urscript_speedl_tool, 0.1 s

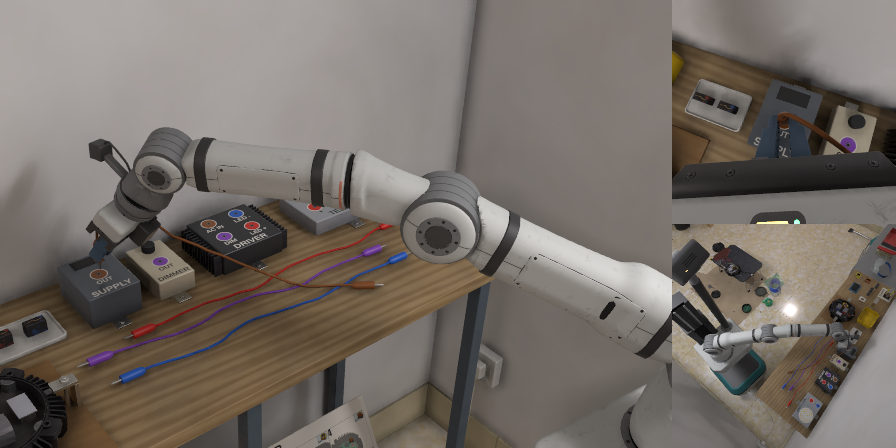R -320 745 1082, -52 82 24, 43 0 90, 11. Camera 850, 2 54 84, 100 -4 0

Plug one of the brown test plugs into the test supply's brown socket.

speedl(in_tool([-0.013, -0.002, 0.026, 0.00, 0.00, 0.00]), a=5)
rq_move(255)
